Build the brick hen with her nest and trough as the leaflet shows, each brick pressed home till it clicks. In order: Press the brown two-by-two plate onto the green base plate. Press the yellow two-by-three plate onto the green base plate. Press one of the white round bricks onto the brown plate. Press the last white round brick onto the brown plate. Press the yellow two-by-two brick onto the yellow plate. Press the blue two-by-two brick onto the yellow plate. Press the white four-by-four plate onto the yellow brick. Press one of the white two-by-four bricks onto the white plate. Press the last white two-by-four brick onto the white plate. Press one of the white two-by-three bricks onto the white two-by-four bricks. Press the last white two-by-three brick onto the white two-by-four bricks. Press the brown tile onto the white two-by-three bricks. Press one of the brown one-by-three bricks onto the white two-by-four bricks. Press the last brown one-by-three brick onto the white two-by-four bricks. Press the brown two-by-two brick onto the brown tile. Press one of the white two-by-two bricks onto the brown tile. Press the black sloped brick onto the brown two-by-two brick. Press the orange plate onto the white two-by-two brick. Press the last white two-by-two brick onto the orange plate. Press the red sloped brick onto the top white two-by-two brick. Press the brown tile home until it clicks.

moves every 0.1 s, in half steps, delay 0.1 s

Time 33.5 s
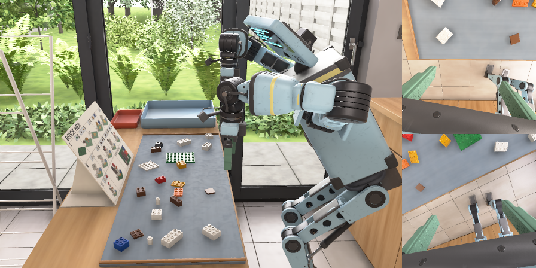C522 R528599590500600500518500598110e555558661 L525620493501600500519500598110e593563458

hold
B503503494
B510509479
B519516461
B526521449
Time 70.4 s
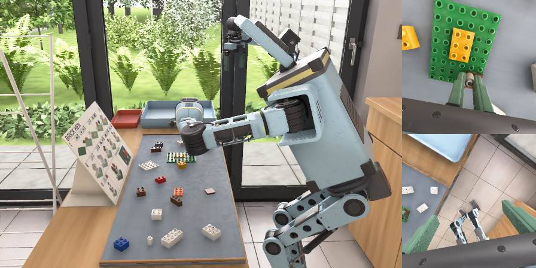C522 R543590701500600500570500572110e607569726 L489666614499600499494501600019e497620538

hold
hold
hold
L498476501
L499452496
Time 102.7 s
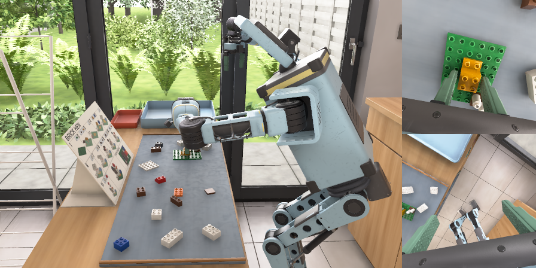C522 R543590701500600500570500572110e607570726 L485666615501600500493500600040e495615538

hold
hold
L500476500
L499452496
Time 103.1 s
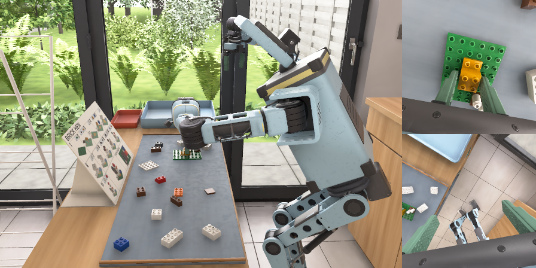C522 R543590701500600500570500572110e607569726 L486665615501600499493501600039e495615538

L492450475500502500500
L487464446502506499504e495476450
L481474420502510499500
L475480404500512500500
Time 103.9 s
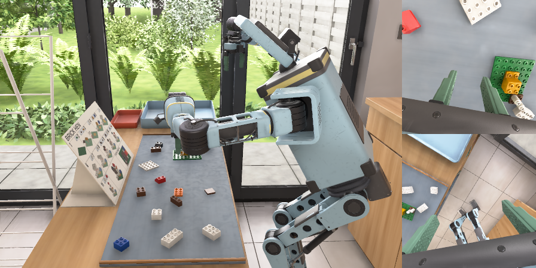C522 R543590701500600500570500572110e607569726 L478653585500600500506500600043e497608512

L473496395500512500500e531484418
L473496395498512501500e535488422
L475498394498514501500e538490427
L473498395500514500500
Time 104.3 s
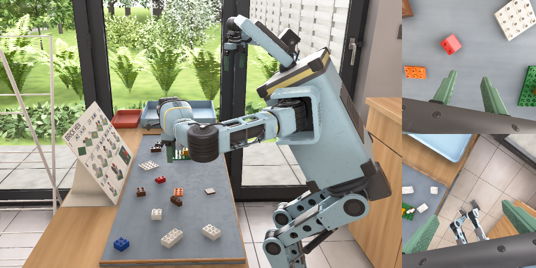C522 R543590701500600500570500572110e607569726 L472652562500600500515500599043e503605494

L473498395500512500500
L475500394500512500500
L476502395498512501500
L473502395498512501500
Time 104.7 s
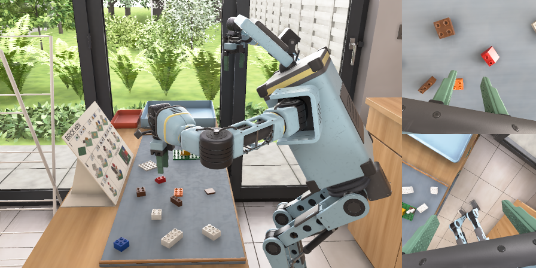C522 R543590701500600500570500572110e607569726 L466652539500600501525499597043e513604480

L473502395500514500500
L475504394500514500500
L476504395498512501500
L475506397498512501500
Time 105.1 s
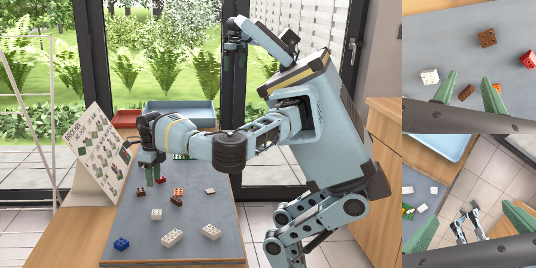C522 R543590701500600500570500572110e607569726 L460652516500600501535499594043e521602471

L475506397498512501500
L475508394498514501500
L475508394498514501500
L475510394497512500500
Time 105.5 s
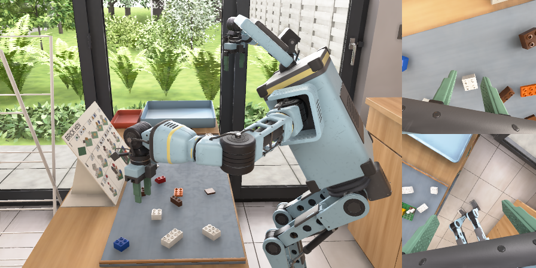C522 R543590701500600500570500572110e607569726 L454654493500600500544500590043e526601466

L475512397497512500500e498496501
L476516398498512501500e491496505
L477516403498512501500
L480520413498512501500
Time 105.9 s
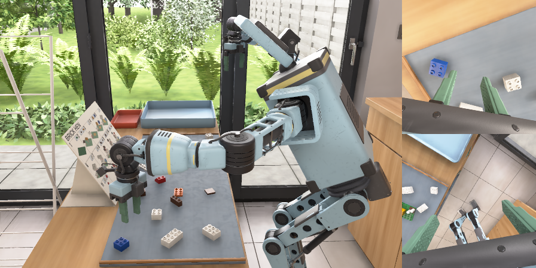C522 R543590701500600500570500572110e607569726 L449657471500600500552500586043e526601466

L484522433498510501500
L489524452497506500500
L494516477
L496506493
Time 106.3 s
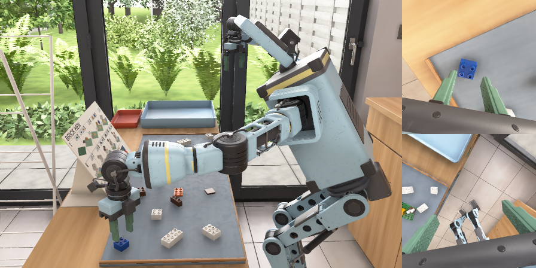C522 R543589701500600500570500572110e607569726 L446662458501600500557500582043e522603470

hold
hold
hold
L494508502
L491518505500502500500
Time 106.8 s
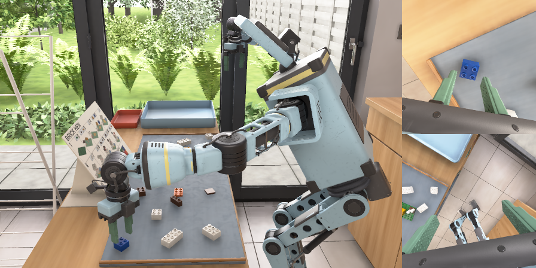C522 R543590701500600500570500572110e607569726 L445662458500600500557500582043e521603471

L493530504
L498534501
L500526500
L500512500
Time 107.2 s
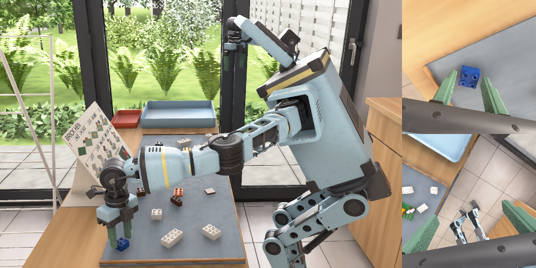C522 R543590701500600500570500572110e607569726 L444668458500600500557500582043e519605473

hold
hold
L500500500500500500479
hold
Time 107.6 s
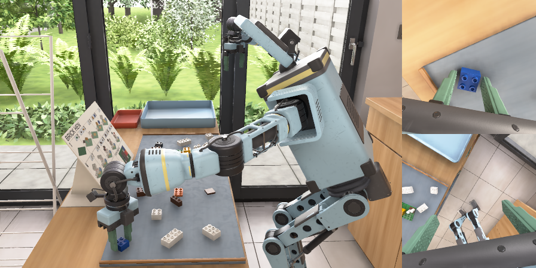C522 R543590701500600500570500572110e607569726 L444669458500600500557500582043e519606473

hold
hold
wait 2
L500478500
L501458504
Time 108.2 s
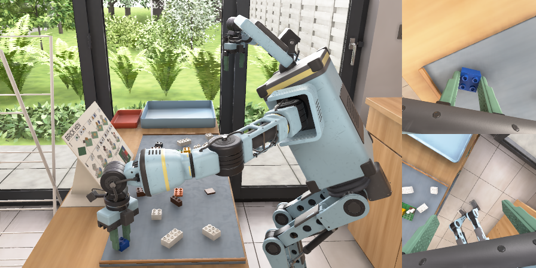C522 R543590701500600500570500572110e607569726 L444669458500600500557500582031e519606473

L506454526501496502500
L509462555501492502500
L514470579502490499500
L516476598502488499500
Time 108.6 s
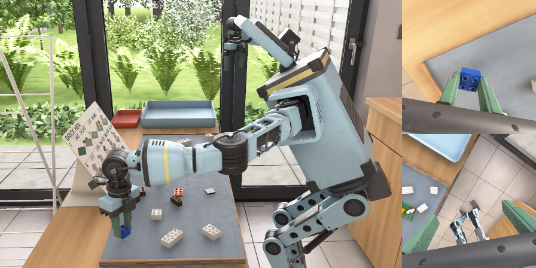C522 R543590701500600500570500572110e607569726 L445660464499600500555501583031e523603469

L520482606502486499500
L521486607502486499500e503492497
L519488608502486499500e495492504
L518488610503484500500
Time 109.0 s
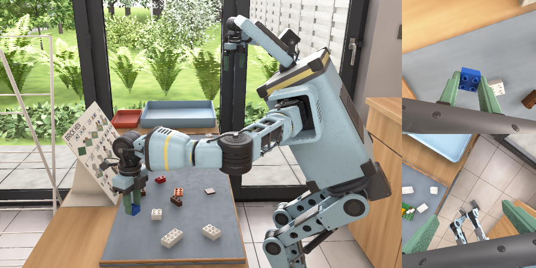C522 R543589701500600500570500572110e607569726 L450656486500600499547501588031e525601468

L519490608502484499500
L519490608502486499500
L521494607502486499500
L521494610502486499500
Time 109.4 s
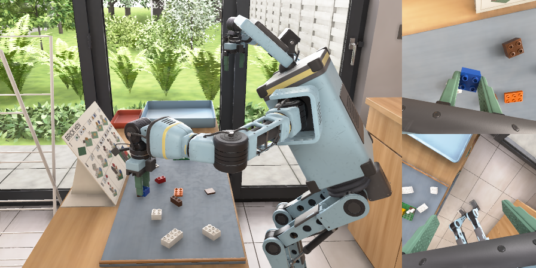C522 R543590701500600500570500572110e607569726 L454653509500600499536501593031e521602471

L519496608502486499500
L521498607502486499500e463504540
L521502607500486500500e463502543
L520502606500486500500e461506550
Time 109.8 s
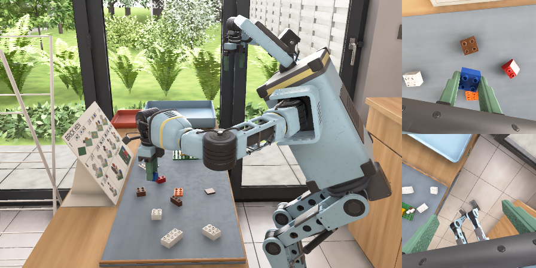C522 R543589701500600500570500572110e607569726 L459653532500600500526500597031e514604478

L521504607502486499500e460510556
L521502607503486500500e461508560
L521504607500486500500
L521506607500486500500
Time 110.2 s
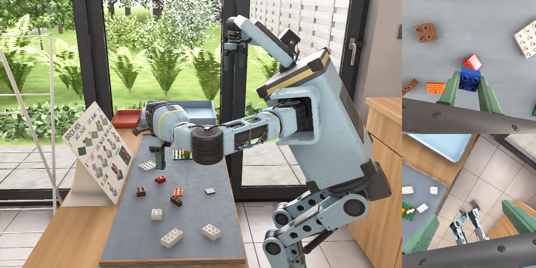C522 R543590701500600500570500572110e607569726 L464653555500600500515500599031e505605490

L521510607500486500500
L520512606501486502500
L520514606501486502500e475508586
L521516604502488499500e480506586
